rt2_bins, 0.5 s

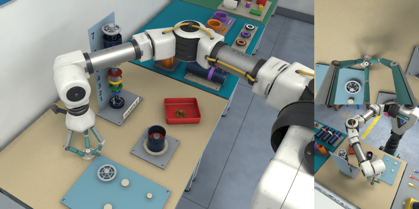R 580 89 21, 0 -1 -100, -19 -98 1, 24, tips 0 -19 199, 16 9 200, -15 9 199. Camera 121 382 785, 39 -57 -72, -79 -61 6

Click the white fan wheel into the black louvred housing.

0 128 128 128 128 128 128 238 128 132 128 123 125 127 132 125 128
